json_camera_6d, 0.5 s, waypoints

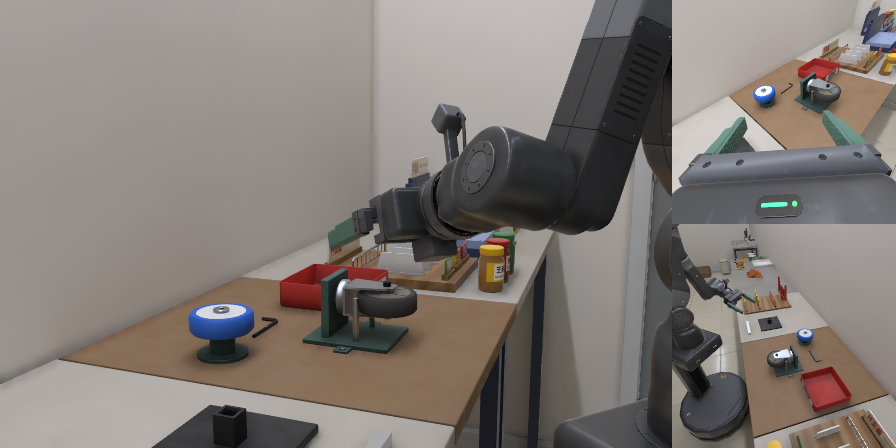R 55 14 774, -42 24 88, 90 -3 44, 110. Base. Camera 375, -1 -99 -17
{"arm": {"position": [0.055, 0.014, 0.774], "rotation": [-0.130, -0.971, 0.202, 0.898, -0.029, 0.440], "gripper": 0.110}, "base": [0.000, 0.000, 0.000]}

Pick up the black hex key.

{"arm": {"position": [0.056, 0.014, 0.775], "rotation": [-0.130, -0.971, 0.202, 0.898, -0.029, 0.439], "gripper": 0.110}, "base": [0.037, -0.069, -0.002]}
